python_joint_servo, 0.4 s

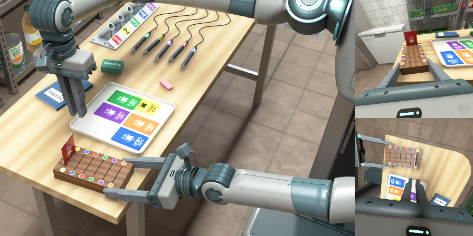R joints 50 85 -37 89 93 -103 -2, 460 -661 987, -1 11 -99, 9 -99 -11, 13. L joints 71 -22 -103 59 -108 7 6, 521 -517 881, 10 -93 -35, -99 -10 0, 88. Torso joints 673. Camera 1133 -100 1789, -66 -29 -69, -44 90 4
right.servo_j([0.875, 1.485, -0.645, 1.552, 1.624, -1.804, -0.035])
right.gripper.move(0.013)
left.servo_j([1.246, -0.387, -1.797, 1.034, -1.885, 0.116, 0.106])
left.gripper.move(0.088)
torso.move(0.673)

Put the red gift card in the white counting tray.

right.servo_j([0.972, 1.277, -0.651, 1.493, 1.369, -1.885, 0.000])
left.servo_j([1.238, -0.385, -1.787, 1.035, -1.903, 0.119, 0.106])
left.gripper.move(0.077)
